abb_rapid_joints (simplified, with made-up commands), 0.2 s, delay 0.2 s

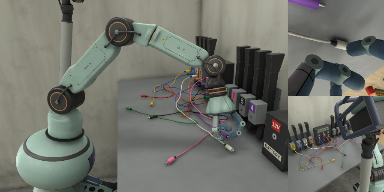R joints 22 30 78 -16 51 65, 539 -296 31, 8 -34 -94, 22 -91 35, 35, tips 0 28 103, 20 12 133, -21 12 132. Torso joints 140. Base. Camera 202 -946 447, 9 94 -33, 99 -12 -6
MoveAbsJ [22.0,29.6,77.6,-16.3,51.4,64.6], v10, fine, tool0;
g_MoveTo 34.6;
Set_thumb [0.0,28.1,102.7];
Set_index [20.4,12.3,132.6];
Set_middle [-20.7,11.9,132.4];
Set_torso [139.7];
Set_base [0.0,0.0,0.0];

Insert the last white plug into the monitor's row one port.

MoveAbsJ [21.8,31.3,79.5,-16.4,47.9,64.7], v50, fine, tool0;
Set_thumb [0.0,28.4,102.3];
Set_index [20.4,12.1,132.6];
Set_middle [-21.0,12.1,132.5];
Set_base [0.2,0.0,0.0];
